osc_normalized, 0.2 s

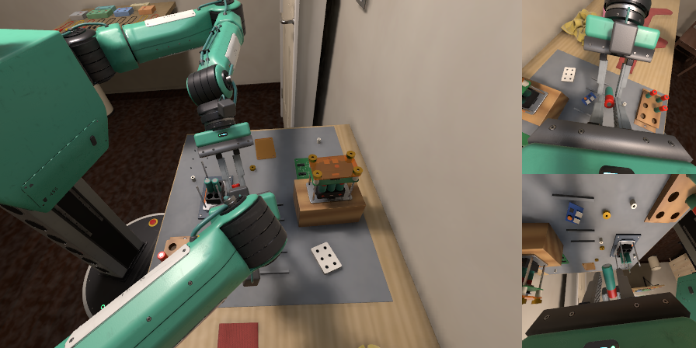R 567 -19 164, -35 61 -71, -87 -50 -1, 28. L 551 10 189, 35 -60 -72, -87 -50 0, 17. Base. Camera 707 -286 592, -21 63 -75, 97 24 -7

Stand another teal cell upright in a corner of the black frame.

[0.026, -0.035, 0.041, 0.000, 0.000, 0.000, 0.49, -0.024, 0.033, 0.035, 0.032, 0.020, -0.007, 1.00, 0.000, 0.000, 0.000]
